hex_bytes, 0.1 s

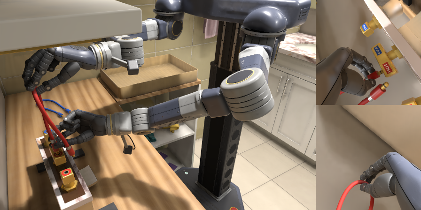R -256 222 464, -68 58 -45, -48 -82 -32, 4, tips 17 35 126, 26 54 127, 8 55 127, -10 43 56, -22 42 51. L -268 411 510, -68 2 -73, 73 3 -68, 8, tips 15 -35 124, 25 -58 126, 6 -58 125, -10 -42 56, -22 -42 51. Base. Camera 1432, 0 50 86, 100 0 0

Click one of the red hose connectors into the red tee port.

8057D7810800800800FFF80080080080080080080080080080080080080080080082B80B7F58057C27B8FFF800800800800800800800800800800800800800800800800800800
